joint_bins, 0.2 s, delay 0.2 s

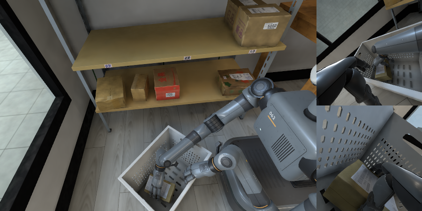R joints 43 5 -34 39 67 -44 -58, 632 5 91, 4 8 -100, 40 91 9, 96, tips 17 -12 121, 30 115 117, 6 112 122, -18 112 119. L joints 11 16 -49 130 -11 -102 51, 435 35 344, 0 0 -100, -100 0 0, 96, tips 17 13 122, 29 -106 123, 6 -107 125, -18 -107 121. Torso joints 83. Camera 589 321 1176, 0 -68 -73, -100 7 -7

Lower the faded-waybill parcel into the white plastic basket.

127 130 125 131 129 128 130 250 128 128 128 128 128 128 128 128 128 128 128 128 128 128 128 128 128 128 128 255 128 128 128 128 128 128 128 128 128 128 128 128 125
